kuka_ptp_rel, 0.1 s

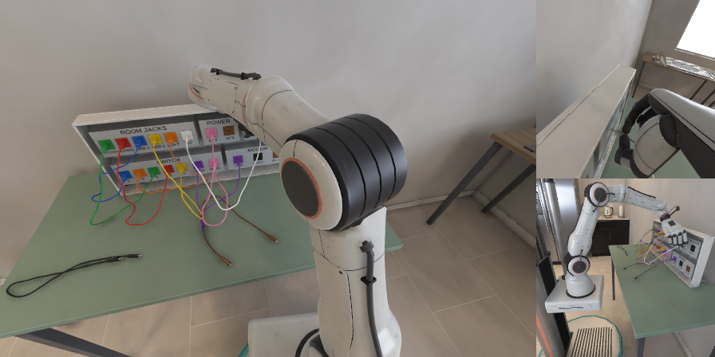R joints -25 17 86 -70 89 101, 689 116 221, 38 4 -93, 12 -99 1, 0, tips 26 53 155, 28 77 157, 9 64 89, -15 61 79, -31 59 72. Torso joints 390. Base. Camera 23 149 660, 71 -7 -70, -10 -100 0

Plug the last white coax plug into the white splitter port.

SET_thumb({thumb_x -0.2, thumb_y 2.0, thumb_z -1.0})
SET_index({index_x 0.1, index_y -0.9, index_z -1.8})
